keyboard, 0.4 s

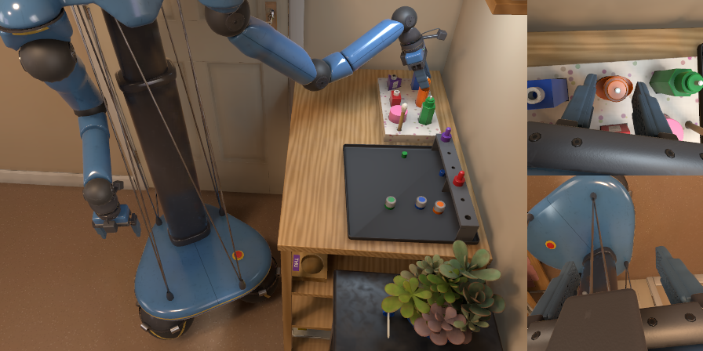R -490 1094 823, -4 99 13, -100 -3 -6, 94. L 492 872 1244, 43 89 -17, -33 -2 -94, 44. Base. Camera 1821, -3 72 69, 100 5 0

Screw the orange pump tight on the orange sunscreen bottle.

L> d4 f2 s2 i4 q18 j22
